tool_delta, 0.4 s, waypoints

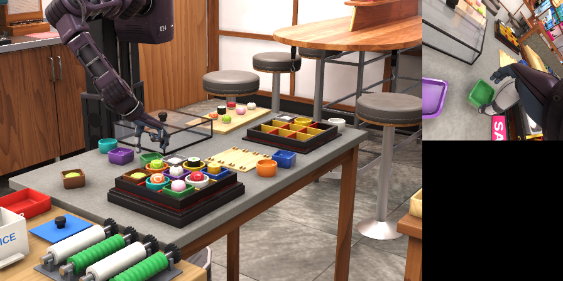R -175 545 1558, 0 100 0, 88 0 47, 60, tips 12 3 105, 20 75 105, 5 76 105, -8 34 56, -18 32 50. Base. Camera 607, 0 32 95, 100 1 0

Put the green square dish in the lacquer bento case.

R500502499500500500499t500500500i500500500m500499500r500500499l500500500
